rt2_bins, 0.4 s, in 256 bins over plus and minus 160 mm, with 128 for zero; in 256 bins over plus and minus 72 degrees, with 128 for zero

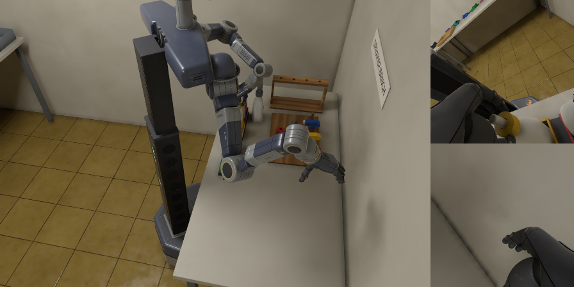R 262 -602 412, 0 0 -100, 97 -25 0, 96, tips 15 -12 123, 21 106 124, 4 106 125, -13 107 122, -28 104 102. L 296 89 201, 0 0 -100, 93 -37 0, 31, tips 16 -24 124, 24 -71 125, 6 -70 125, -10 -42 56, -22 -42 51. Base. Camera -326 -1173 1331, 26 66 -71, 92 -39 -3

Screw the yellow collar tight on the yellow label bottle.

0 128 128 128 128 128 128 0 128 128 128 128 128 128 128 128 128 128 128 128 128 128 128 128 128 128 128 128 51 210 128 128 128 128 128 128 128 128 128 128 128 128 128 128 128 128 128 128
